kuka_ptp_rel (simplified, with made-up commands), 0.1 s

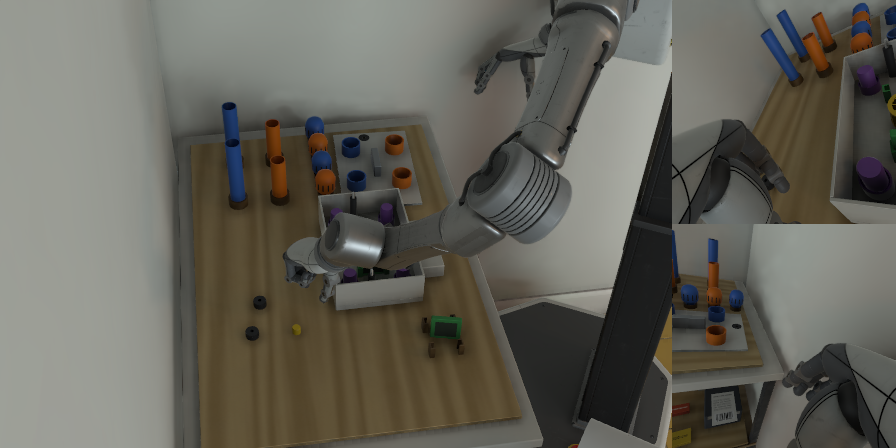R joints -42 19 -27 131 -4 -44 35, 275 -204 900, 5 33 -94, 99 -11 1, 104, tips 9 -10 133, 25 112 135, 7 113 135, -11 113 131. L joints -2 76 -51 101 20 -8 45, 433 488 887, 0 -2 -100, -93 36 -1, 18, tips 15 -27 134, 17 -75 135, 7 -47 78, -11 -43 70. Torso joints 938. Base. Camera -49 1509 2079, 29 -68 -68, -92 -39 -1

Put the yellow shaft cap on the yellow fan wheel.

L: PTP_REL {A1 2.62, A2 -0.56, A3 -3.15, A4 -3.38, A5 1.75, A6 2.16, A7 -1.08}
L: GRIP(17.8)
